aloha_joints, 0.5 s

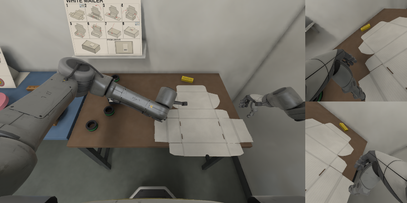R joints 71 80 -129 86 -9 -3 125, 574 -544 132, -12 0 -99, 99 -1 -12, 59, tips 13 13 134, 25 88 135, 6 89 135, -11 89 131. L joints 75 20 -103 99 38 -71 113, 576 -77 132, -13 0 -99, -99 1 13, 97, tips 9 5 134, 25 -108 136, 6 -107 135, -11 -108 132. Torso joints 888. Base. Head 0 52. Camera 132 -4 780, 62 0 -79, 0 -100 0
[1.311, 0.347, -1.806, 1.719, 0.669, -1.231, 1.972, 0.93, 0.009, 0.005, 0.134, 0.025, -0.108, 0.136, 0.006, -0.107, 0.135, -0.011, -0.108, 0.132, 1.238, 1.400, -2.249, 1.498, -0.160, -0.045, 2.184, 0.57, 0.013, 0.013, 0.134, 0.025, 0.088, 0.135, 0.006, 0.089, 0.135, -0.011, 0.089, 0.131, 0.888, 0.000, 0.000, 0.000, 0.000, 0.899]

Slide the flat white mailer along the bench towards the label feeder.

[1.261, 0.321, -1.825, 1.653, 0.627, -1.199, 1.967, 0.68, 0.012, -0.008, 0.134, 0.025, -0.094, 0.136, 0.006, -0.092, 0.136, -0.011, -0.094, 0.132, 1.108, 1.362, -2.132, 1.435, -0.162, -0.049, 2.158, 0.57, 0.012, 0.013, 0.134, 0.025, 0.088, 0.135, 0.006, 0.088, 0.135, -0.011, 0.089, 0.131, 0.888, 0.000, 0.000, 0.000, -0.001, 0.899]
